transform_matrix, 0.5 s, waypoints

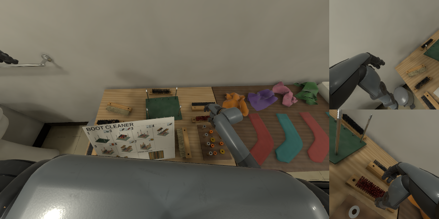R 475 -263 76, 0 0 -100, 99 14 0, 56, tips 17 13 124, 27 85 125, 6 85 124, -13 40 65. L 329 509 518, 0 0 -100, -100 0 0, 96, tips 17 13 122, 29 -106 123, 6 -107 125, -18 -107 121. Base. Head 4 60. Camera 116 5 740, 50 3 -87, 7 -100 0
right matrix: -0.139 0.990 0.002 0.475 0.990 0.139 0.001 -0.263 0.001 0.002 -1.000 0.076; gripper: 0.056; thumb: 0.017 0.013 0.124; index: 0.027 0.085 0.125; middle: 0.006 0.085 0.124; ring: -0.013 0.040 0.065
left matrix: 0.000 -1.000 0.000 0.329 -1.000 0.000 0.000 0.509 0.000 0.000 -1.000 0.518; gripper: 0.096; thumb: 0.017 0.013 0.122; index: 0.029 -0.106 0.123; middle: 0.006 -0.107 0.125; ring: -0.018 -0.107 0.121
base: 0.000 0.000 0.000
head: 0.070 1.048

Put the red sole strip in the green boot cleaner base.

right matrix: -0.133 0.991 -0.003 0.475 0.991 0.133 -0.002 -0.262 -0.002 -0.003 -1.000 0.069; gripper: 0.062; thumb: 0.017 0.008 0.124; index: 0.027 0.084 0.125; middle: 0.006 0.084 0.124; ring: -0.013 0.040 0.067
